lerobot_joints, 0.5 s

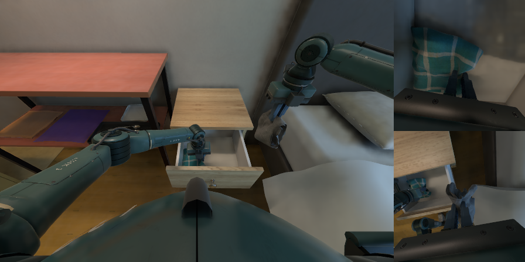R joints 94 56 -85 102 94 -97 47, 459 -274 720, 0 0 -100, -1 -100 0, 8. L joints 62 5 -97 59 -107 63 -122, 480 -21 405, 0 -12 -99, -1 -99 12, 12. Torso joints 97. Base. Head 0 47. Camera 109 0 1024, 68 0 -73, 0 -100 0
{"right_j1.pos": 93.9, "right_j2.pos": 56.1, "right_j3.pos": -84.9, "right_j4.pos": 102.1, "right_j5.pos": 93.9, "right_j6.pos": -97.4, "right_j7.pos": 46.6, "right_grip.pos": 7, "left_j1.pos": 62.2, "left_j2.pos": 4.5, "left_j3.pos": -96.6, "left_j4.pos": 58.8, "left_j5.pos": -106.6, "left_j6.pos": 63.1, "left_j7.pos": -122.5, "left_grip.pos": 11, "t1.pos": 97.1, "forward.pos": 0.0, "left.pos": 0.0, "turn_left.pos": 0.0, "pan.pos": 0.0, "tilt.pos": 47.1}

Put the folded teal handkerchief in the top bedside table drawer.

{"right_j1.pos": 93.9, "right_j2.pos": 56.2, "right_j3.pos": -84.9, "right_j4.pos": 102.0, "right_j5.pos": 94.0, "right_j6.pos": -97.3, "right_j7.pos": 46.6, "right_grip.pos": 6, "left_j1.pos": 61.4, "left_j2.pos": -1.2, "left_j3.pos": -96.7, "left_j4.pos": 51.8, "left_j5.pos": -106.3, "left_j6.pos": 63.1, "left_j7.pos": -123.5, "left_grip.pos": 32, "t1.pos": 97.1, "forward.pos": 0.0, "left.pos": -0.1, "turn_left.pos": 0.0, "pan.pos": 0.0, "tilt.pos": 47.1}
